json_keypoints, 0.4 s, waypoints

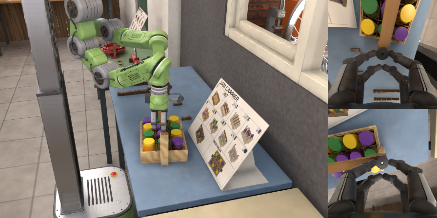R 309 -515 182, 0 1 -100, -32 -95 0, 24, tips 18 -20 146, 18 21 146, -18 7 142, -18 -7 142. L 374 -236 182, 0 0 -100, -100 2 0, 24, tips 19 20 146, 18 -20 147, -18 -7 143, -18 7 143. Base. Camera 72 -1545 841, 21 85 -48, 97 -24 -1
{"right": {"points": [309.2, -515.7, 301.8, 316.3, -494.0, 181.9, 302.0, -536.1, 181.7], "thumb": [18.0, -19.9, 146.3], "index": [18.4, 20.6, 146.0], "middle": [-18.4, 6.8, 142.4], "ring": [-18.4, -7.2, 142.1]}, "left": {"points": [373.9, -236.8, 301.7, 351.6, -236.0, 181.7, 396.1, -236.7, 181.7], "thumb": [18.6, 20.0, 146.4], "index": [18.4, -20.5, 146.6], "middle": [-18.4, -7.4, 142.9], "ring": [-18.4, 6.9, 143.0]}, "base": [0.0, 0.0, 0.000]}

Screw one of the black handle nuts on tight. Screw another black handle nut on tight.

{"right": {"points": [309.3, -525.1, 301.1, 303.4, -497.2, 181.1, 314.9, -553.1, 181.1], "thumb": [18.0, -27.2, 146.3], "index": [18.4, 27.8, 146.1], "middle": [-18.4, 18.7, 144.3], "ring": [-18.4, -18.6, 144.0]}, "left": {"points": [365.9, -239.7, 301.3, 340.6, -253.1, 181.3, 390.1, -225.4, 181.2], "thumb": [18.6, 27.7, 146.5], "index": [18.4, -26.6, 146.6], "middle": [-18.4, -19.3, 144.9], "ring": [-18.4, 19.2, 145.0]}}
